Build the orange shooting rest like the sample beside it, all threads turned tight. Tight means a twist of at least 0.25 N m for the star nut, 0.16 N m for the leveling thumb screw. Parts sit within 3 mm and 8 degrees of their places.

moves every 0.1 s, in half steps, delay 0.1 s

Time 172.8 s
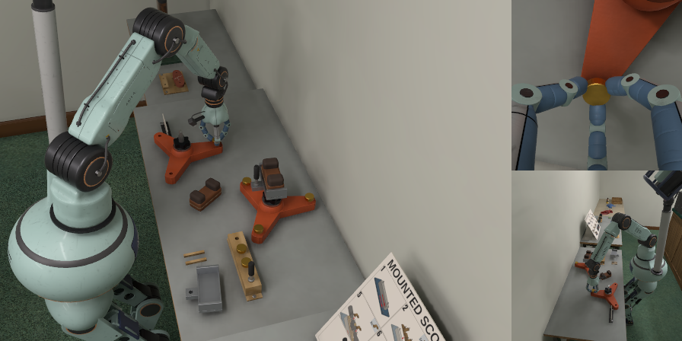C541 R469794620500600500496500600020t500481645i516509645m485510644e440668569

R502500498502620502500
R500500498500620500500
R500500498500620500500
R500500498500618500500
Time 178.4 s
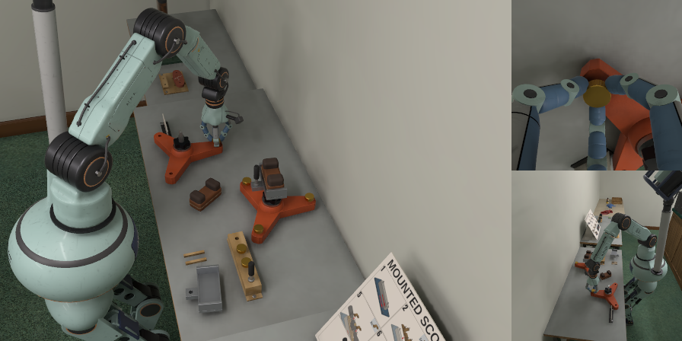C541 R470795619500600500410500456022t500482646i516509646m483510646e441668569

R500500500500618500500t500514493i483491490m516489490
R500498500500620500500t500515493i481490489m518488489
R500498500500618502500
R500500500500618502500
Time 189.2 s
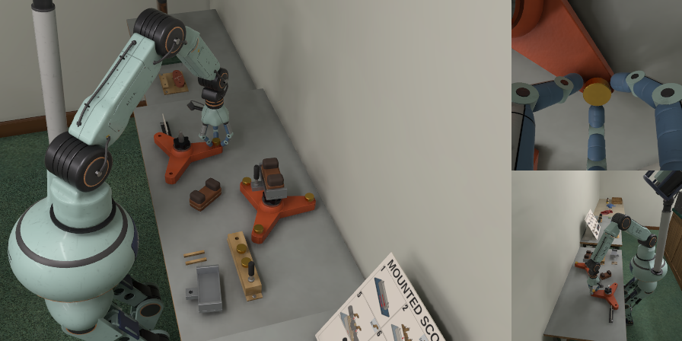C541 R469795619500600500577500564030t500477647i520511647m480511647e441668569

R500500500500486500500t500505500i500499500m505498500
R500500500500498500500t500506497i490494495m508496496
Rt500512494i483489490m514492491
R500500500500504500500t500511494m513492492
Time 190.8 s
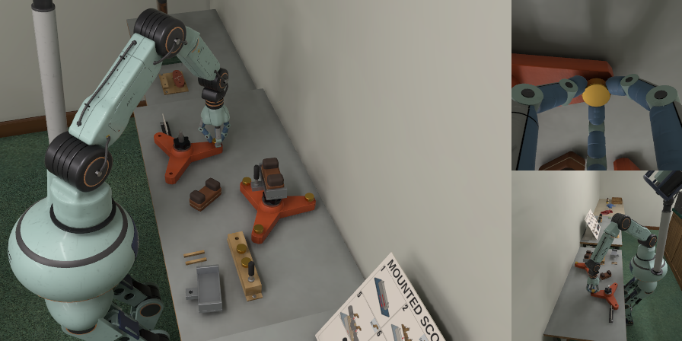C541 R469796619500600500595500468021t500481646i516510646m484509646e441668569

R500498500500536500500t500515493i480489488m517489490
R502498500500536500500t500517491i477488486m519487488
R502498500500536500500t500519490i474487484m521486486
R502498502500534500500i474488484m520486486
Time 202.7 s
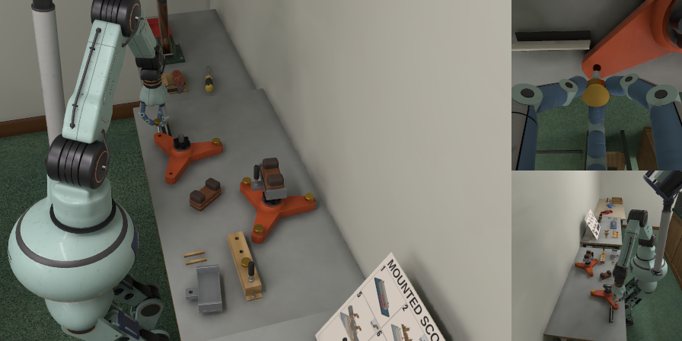C541 R419784631500600500473500404020t500481645i516509645m484509645e415657573

R502504500
R504508501
R502510500
R500510500
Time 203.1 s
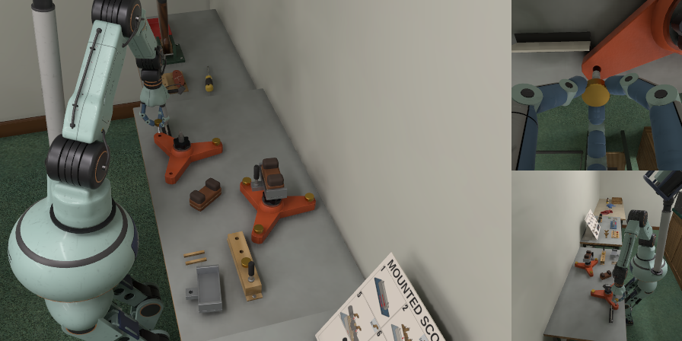C541 R420785631500600500473500404021t500481645i516509645m485509645e415658573

R500512498
R500512498
R500510500
R500510500
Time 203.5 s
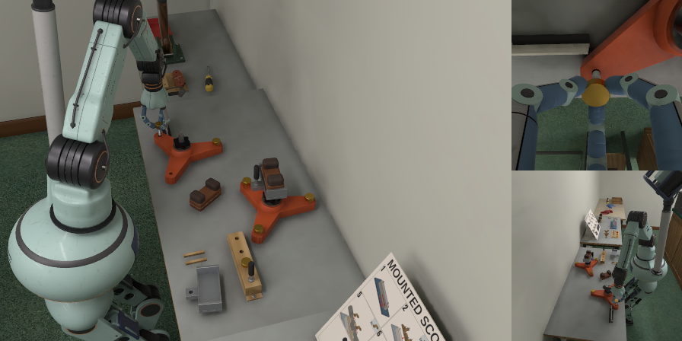C541 R420787631500600500473500404021t500481645i516509645m485509645e415659574

R500510500
R500512500
R500510500
R500510500
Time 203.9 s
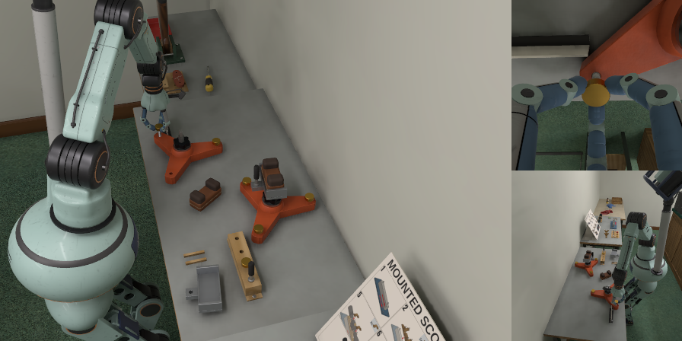C541 R420790631500600500473500404021t500481645i516509646m485509645e415661575

R500510500
R502512500
R502512500
R500510500i477485484m525482481
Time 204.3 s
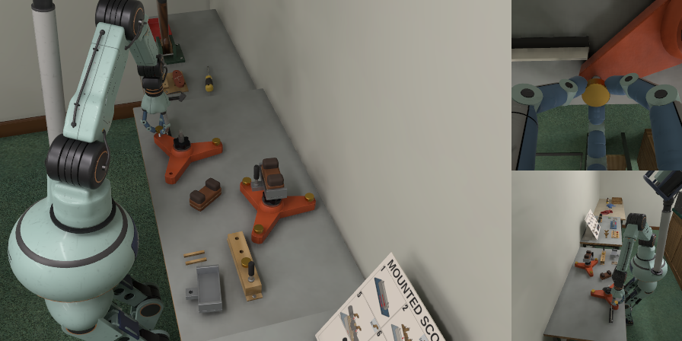C541 R420792631500600500473500404021t500481645i516509646m484509645e416662577

R500510500
R500512500
R500512500
R500500500
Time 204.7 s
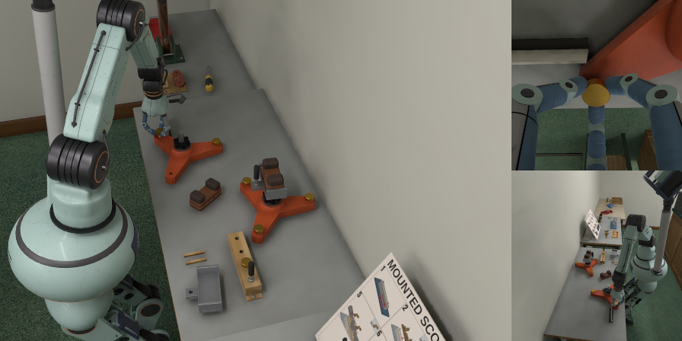C541 R420795631500600500473500404021t500481645i516509645m484509645e416663578

R502498500
hold
hold
hold
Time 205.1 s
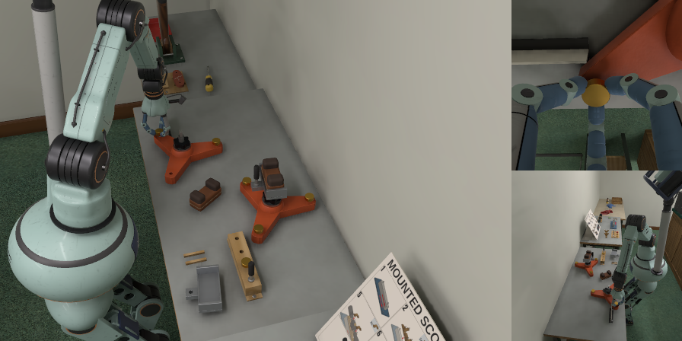C541 R420795631500600500473500404021t500481645i516509645m484509645e416663578

hold
R502500500500530500500
R502500500500562500500
R502500500500590500500
R502500500500608500500
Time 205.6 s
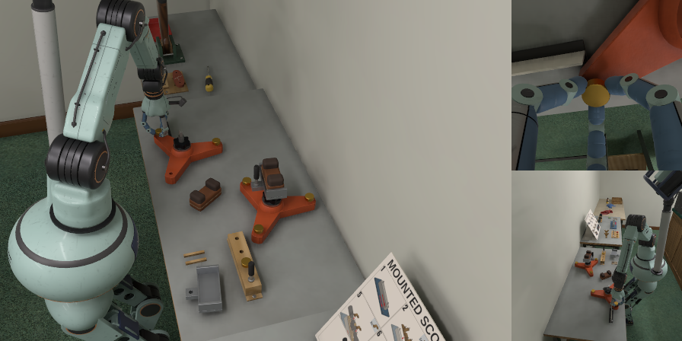C541 R420795631500600500453500412021t500481645i516509645m484509645e416663578

R502500500500618500500i477484485m526481481
R504500501500620502500
R504500499500620502500
R504500499500620500500
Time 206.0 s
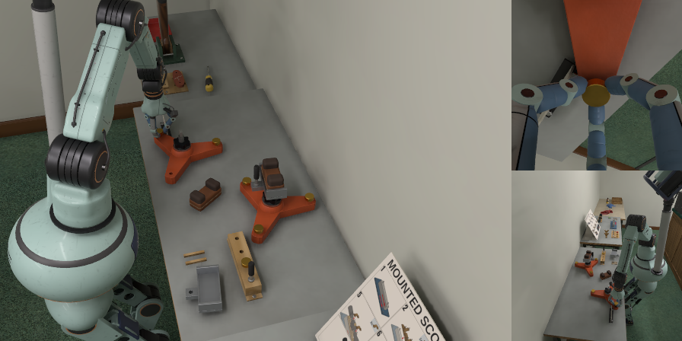C541 R420795631500600500403500476021t500481645i516509646m484509646e416663578

R502500498500620500500
R502500498500620502500
R502500498500620502500
R502500498500620500500
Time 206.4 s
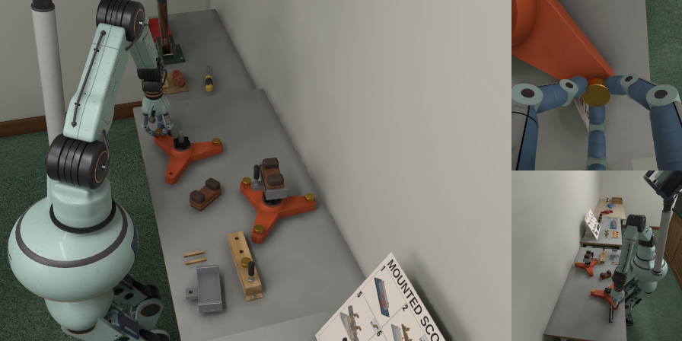C541 R420795631500600500420500559021t500481645i516509646m485509646e416663578

R502500498500620500500
R502500498500620502500t500521489i477484485m524481482
R503500496500620502500
R501500496500620502500
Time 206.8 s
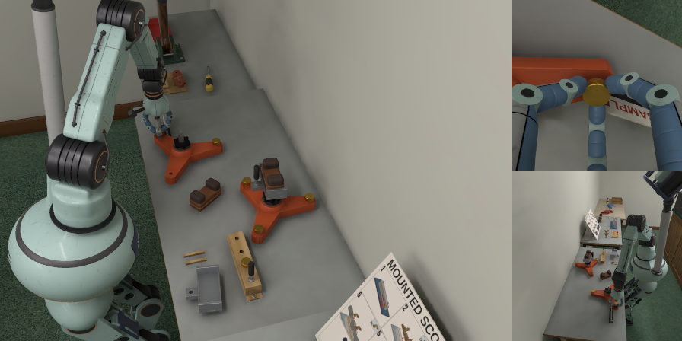C541 R420795631500600500495500600021t500481645i517508646m485509646e416664578

R500500498500620500500
R500500498500620500500
R500500498500620502500t500521489i477486485m522481482
R500500498500620502500
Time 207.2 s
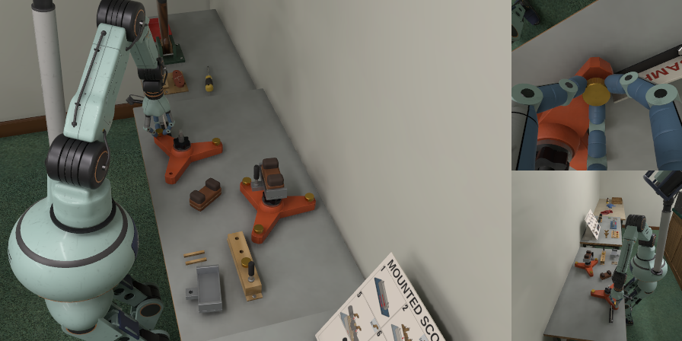C541 R420795631500600500574500568021t500481646i517508646m485509646e416664578

R500500500500618500500
R500500500500618500500
R500500500500620500500
R500500500500620500500
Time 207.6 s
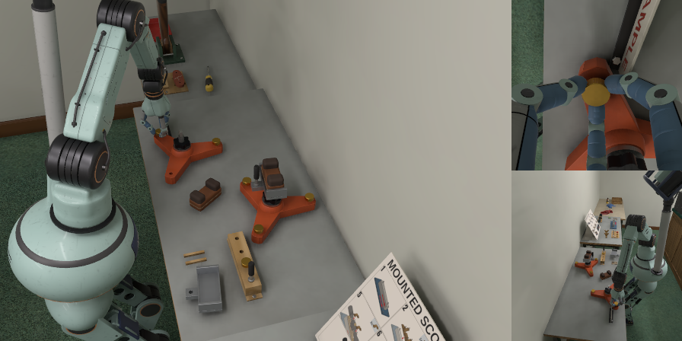C541 R420795631500600500599500486021t500481646i517508646m485509645e416664578

R500500500500618500500
R500500500500614502500t500516492i483490490m518486488
R502500500500598502500t500506498i494496498m506495497
R502500500500576500500t500499500i501500500m499500500
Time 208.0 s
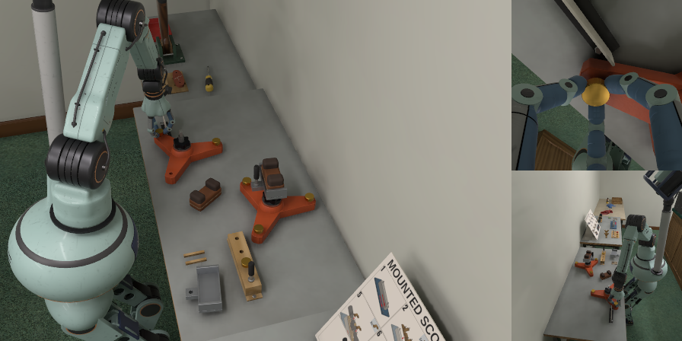C541 R420795631500600500553500415021t500480646i516508646m485508646e416664578

R502500502500544500500t500497500i503502500m498501500
R502502502500516500500t500495500i505502500m497502500
Rt500494500i506504500m494503500
R500500500500494500500t500496500m494503500
